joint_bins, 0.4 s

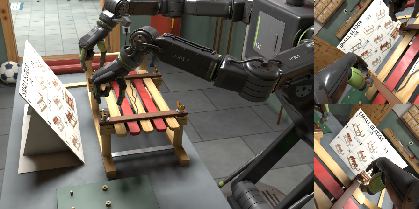R joints 89 23 -78 58 72 -65 18, 687 -132 205, -1 -1 -100, 95 31 -1, 28, tips 15 17 124, 15 76 125, 6 44 75, -10 40 66, -21 39 60. L joints 87 25 -72 63 72 -66 13, 672 130 208, -1 -1 -100, -92 40 0, 28, tips 15 -17 124, 15 -77 126, 6 -43 74, -10 -40 66, -21 -39 59. Torso joints 398. Base. Camera 791 1019 703, -25 -83 -49, -96 26 4

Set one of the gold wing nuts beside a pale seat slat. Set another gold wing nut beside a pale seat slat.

127 127 131 123 134 129 113 75 128 128 128 128 128 128 128 128 128 128 128 128 128 128 128 129 125 128 115 126 128 128 73 128 128 128 128 128 128 128 128 128 128 128 128 128 128 128 128 128 128 128
